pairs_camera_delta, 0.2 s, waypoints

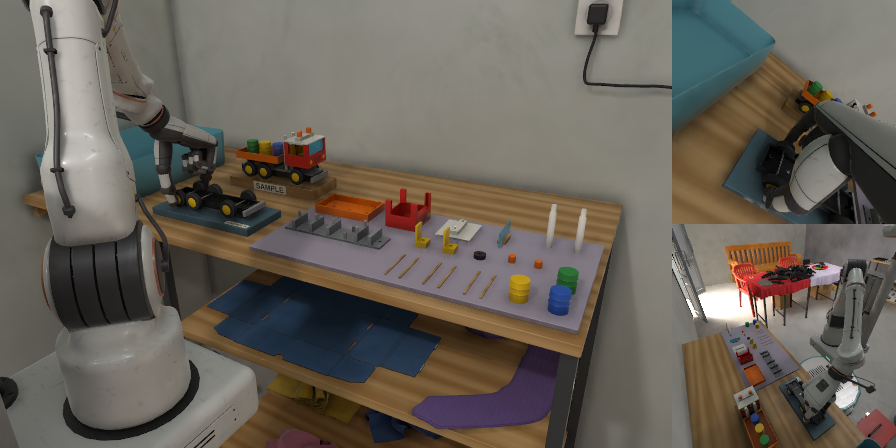R -337 -78 1241, 4 91 42, 51 -38 77, 52, tips 21 16 177, 21 116 178, 9 64 89, -14 61 79, -31 59 72. Base. Camera 465, -3 -92 -40

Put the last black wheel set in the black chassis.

position x=+0 y=-2 z=-1 rotation rx=+0.1 ry=+0.0 rz=+0.0 grip=+4 thumb thumb_x=+0 thumb_y=-3 thumb_z=+0 index index_x=+0 index_y=+3 index_z=+0 middle middle_x=+0 middle_y=+0 middle_z=+0 ring ring_x=+0 ring_y=+0 ring_z=+0 little little_x=+1 little_y=+0 little_z=+0 | base forward=+0 left=+0 turn_left=+0.0
